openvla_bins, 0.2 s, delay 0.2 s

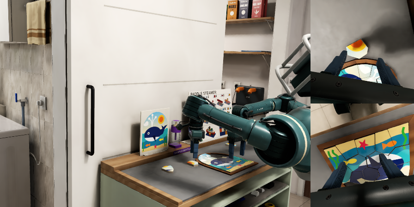R 396 247 1502, -4 99 14, -77 6 -64, 77. L 188 241 1503, -4 99 15, -5 -16 99, 70. Base. Camera 520, 4 -99 -15

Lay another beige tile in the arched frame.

134 122 168 128 156 133 179 127 133 126 129 109 125 162 128 128 128
